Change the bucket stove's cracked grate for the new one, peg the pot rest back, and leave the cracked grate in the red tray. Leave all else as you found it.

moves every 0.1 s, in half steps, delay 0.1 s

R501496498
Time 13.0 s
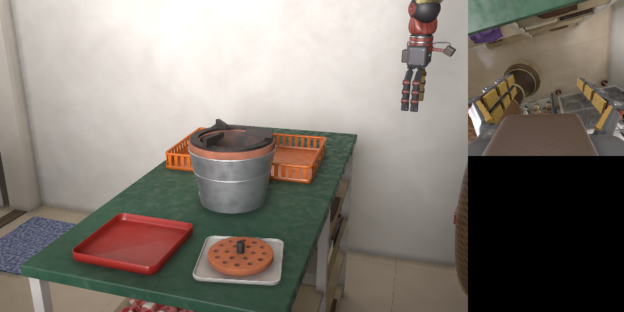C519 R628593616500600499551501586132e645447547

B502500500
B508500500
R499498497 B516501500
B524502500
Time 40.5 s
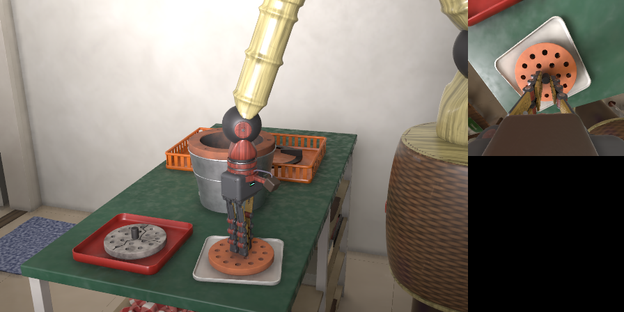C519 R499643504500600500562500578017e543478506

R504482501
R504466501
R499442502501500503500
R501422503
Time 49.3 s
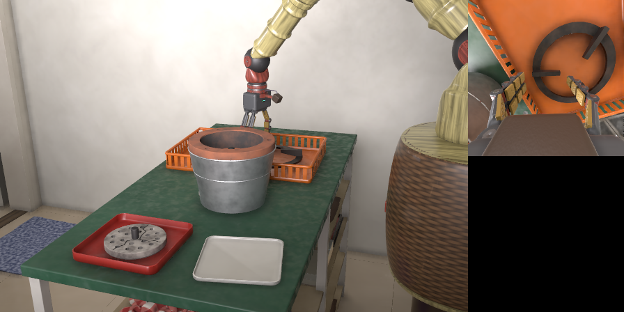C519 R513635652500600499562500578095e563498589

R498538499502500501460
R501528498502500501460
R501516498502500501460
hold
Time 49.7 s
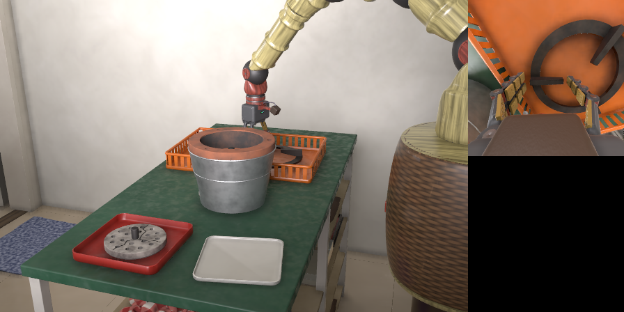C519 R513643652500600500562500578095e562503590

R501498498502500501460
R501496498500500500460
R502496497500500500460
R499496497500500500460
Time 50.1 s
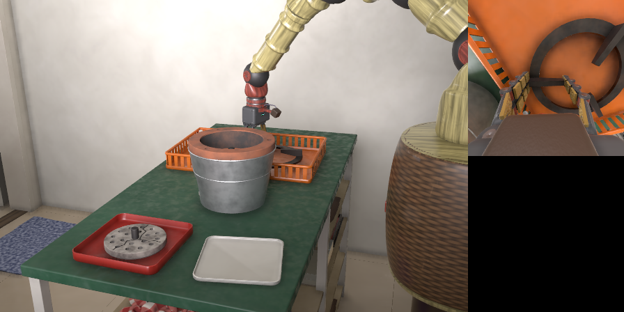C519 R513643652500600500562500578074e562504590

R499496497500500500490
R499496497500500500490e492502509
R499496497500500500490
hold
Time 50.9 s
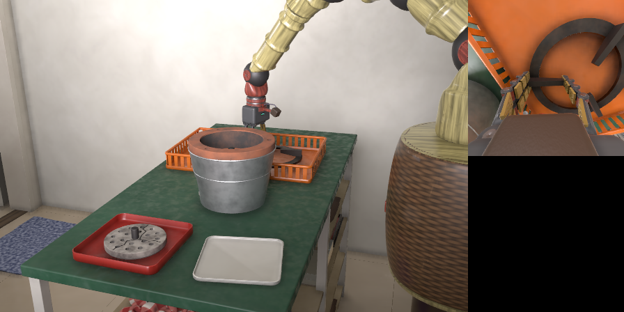C519 R513643652499600498562502578073e562503590

R503426499
R501404496
R497396491505498496500
R492390480
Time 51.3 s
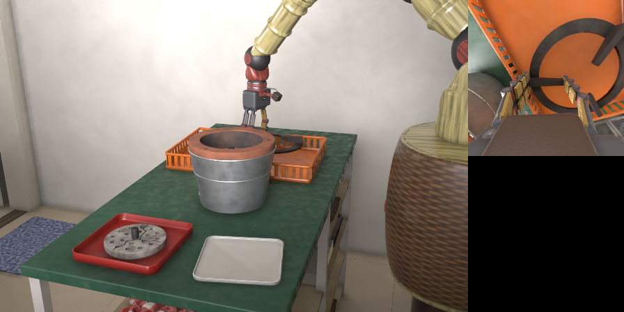C519 R513628652498600498563502578073e564493588

R487392469
R483394460
R481398453
R477404441
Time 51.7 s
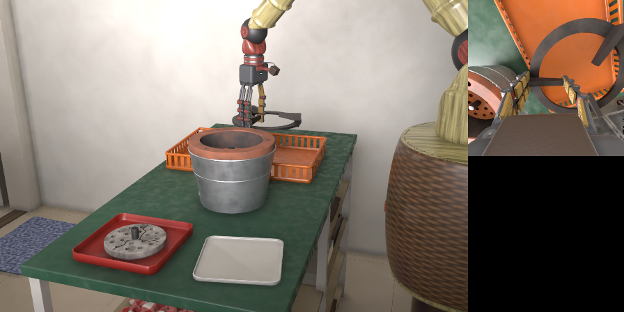C519 R510607645499600499562502578073e567478580

R472412433
R468430421
R464446413
R460464406
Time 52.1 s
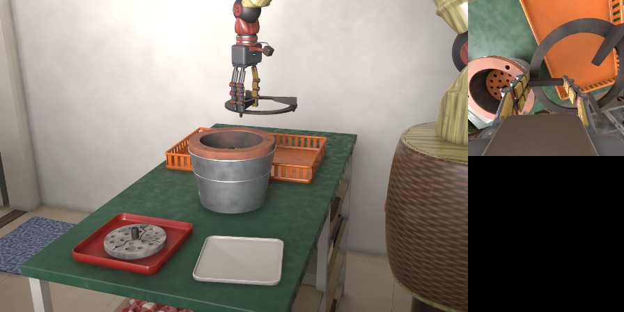C519 R503591627499600499562502578073e568464565

R459474403
R460480401
R460482401
R460484401
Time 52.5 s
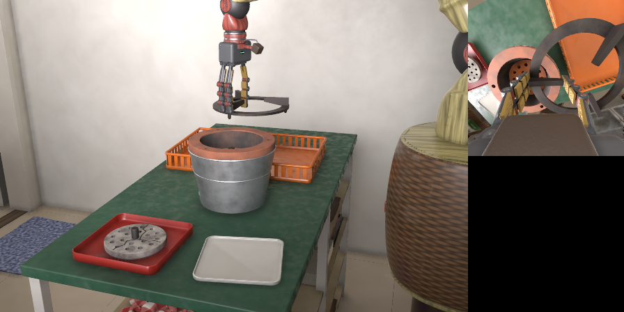C519 R494588606499600499562501578073e565459554

R460484401
R462484405
R463484411
R468490421
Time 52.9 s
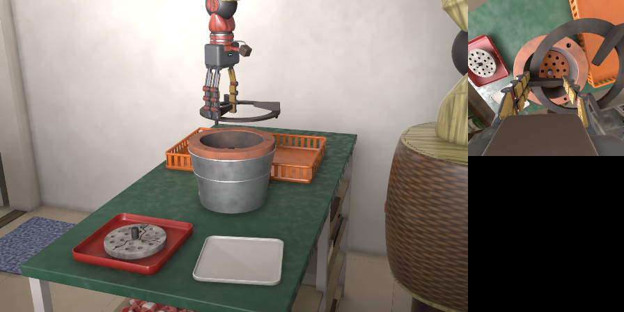C519 R485586585499600499562501578073e562456544

R474498435
R484514458
R494524479
R502522494
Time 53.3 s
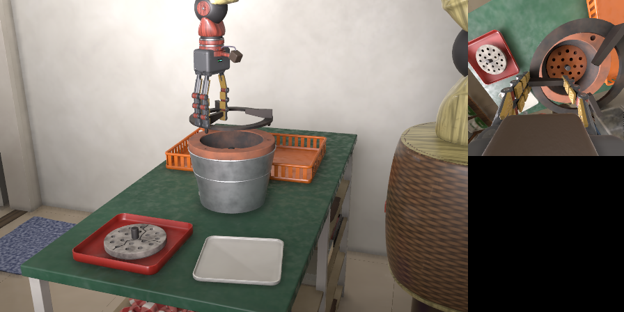C519 R481589575499600499562501578073e560457540

R503510499
R504498501
R506492499504500498500
hold
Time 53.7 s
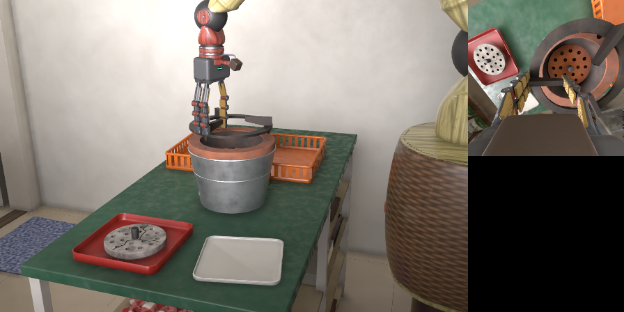C519 R481593574499600498562502578073e558459540

R502490501505500496500
hold
R502492501505500496500
hold
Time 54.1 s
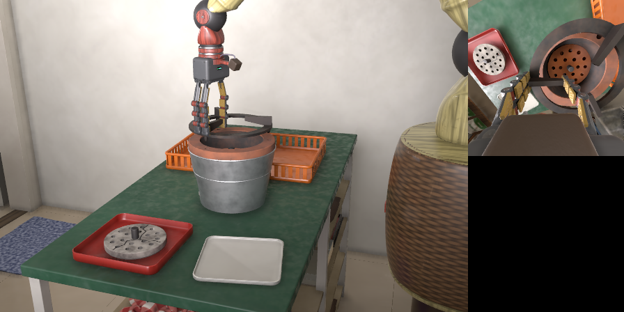C519 R481593574500600499562501578073e558459540

hold
hold
R504490501505500496500
R503496502
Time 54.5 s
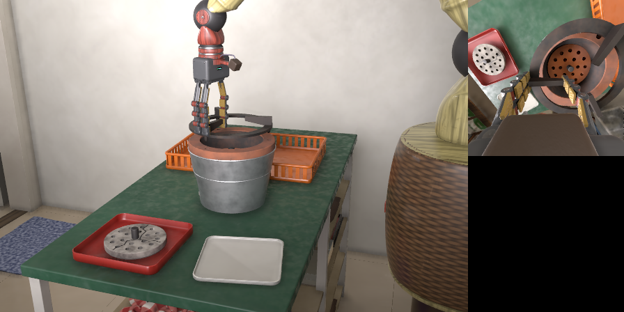C519 R481593574500600500562500578073e558459540

R505504503
R506512502
R506512502504502498500
R504510501
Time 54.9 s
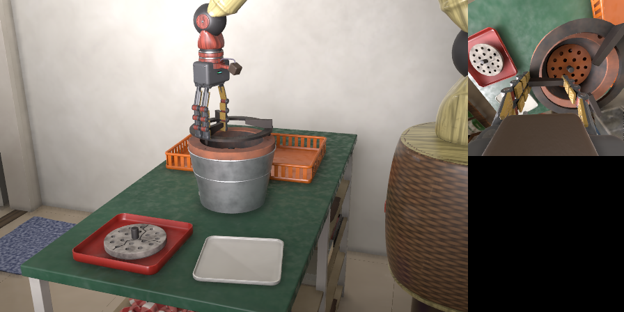C519 R481596575500600500563500578073e557461540

R504510501
R504510501
R504510501
R503508502
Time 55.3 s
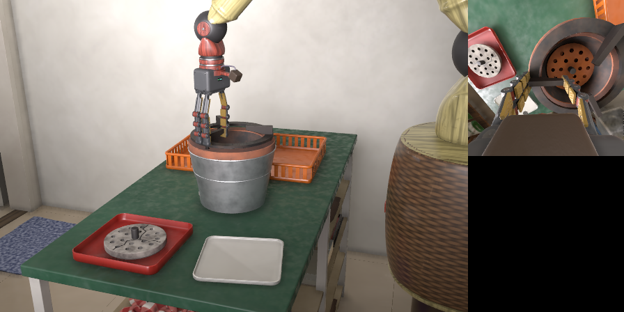C519 R481600575500600500563500578073e555462541

R504504501
R504498501
R504496501
hold
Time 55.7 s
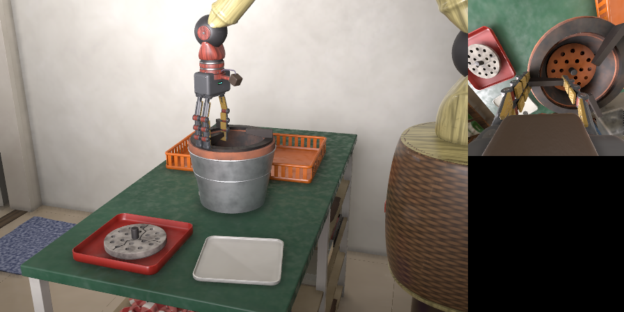C519 R481602575500600500563500578073e554463541

hold
R503502499500500500522
hold
hold
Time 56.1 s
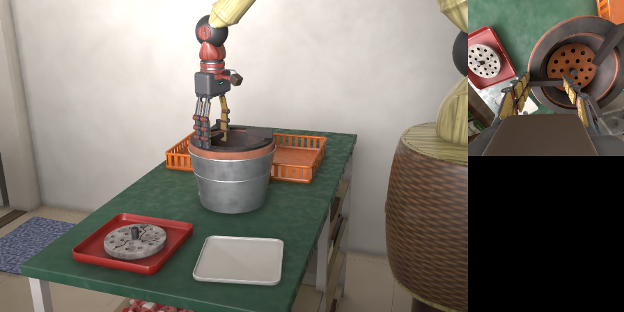C519 R481602575499600499563502578073e554464542

hold
hold
hold
R504496501
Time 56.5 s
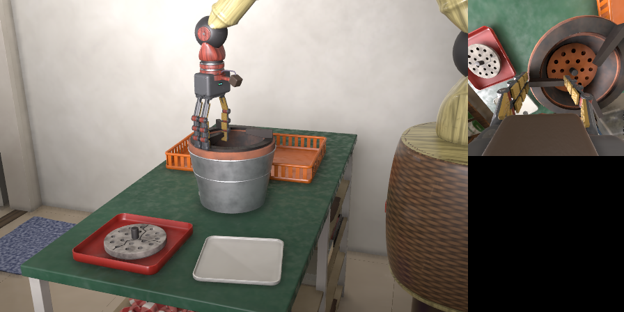C519 R481603575500600499563501578086e554464542

hold
hold
hold
R502490501
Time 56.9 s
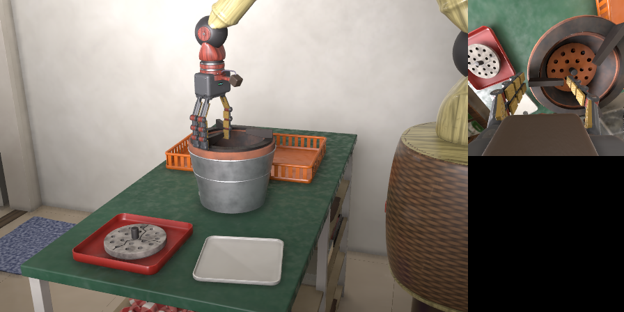C519 R481603575500600500563500578095e554464542

R503476499
R503454499
R504432501
R514416497500500500537
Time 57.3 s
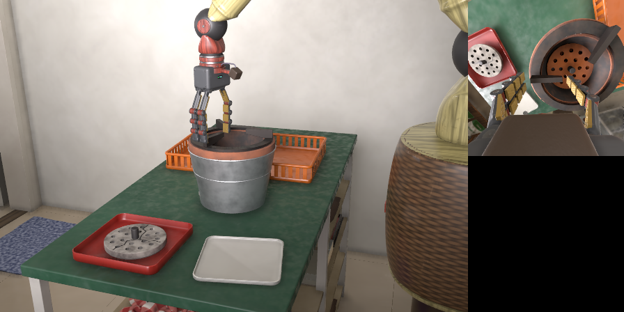C519 R481596575500600500563500578095e556461541

R527410489
R544412481
R561424473
R568438471
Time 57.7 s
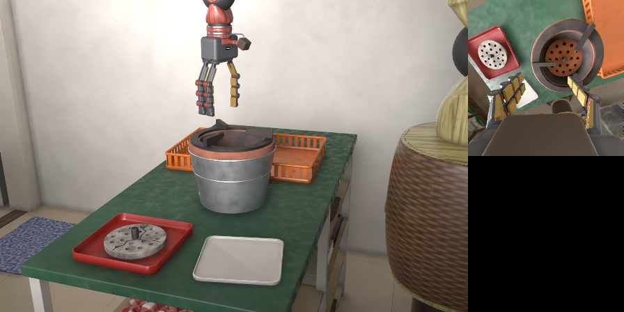C519 R488578572499600500563500578103e566451536

R564450473
R553458478
R544466481
R532476485
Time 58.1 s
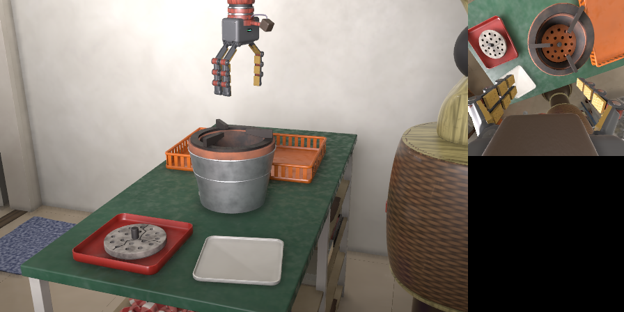C519 R501567565499600500563500578132e582441529

R521484490
R512490496
R507494500
R504496501500500500500
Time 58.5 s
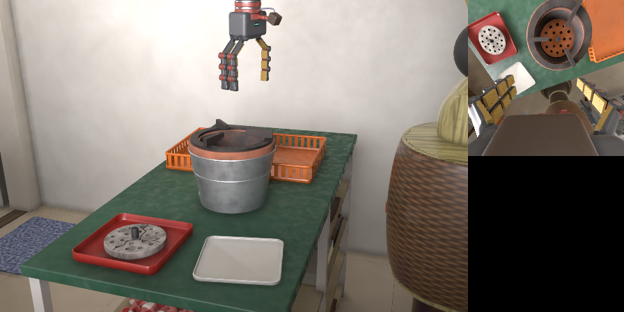C519 R504565564500600500563500578132e585439528

hold
R504498501
hold
hold
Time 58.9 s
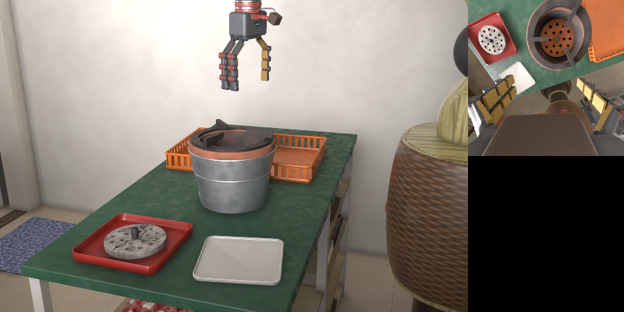C519 R504565564500600500563500578132e585439528

hold
hold
hold
hold
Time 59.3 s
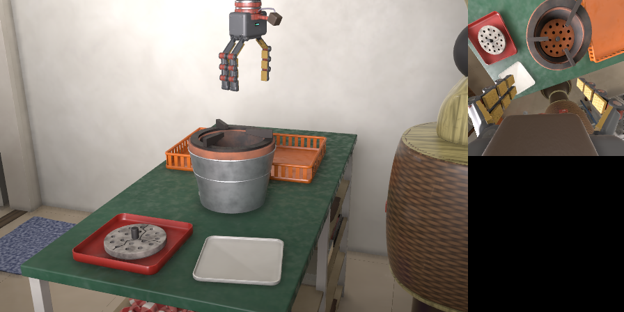C519 R504565564500600500563500578132e585439528

done
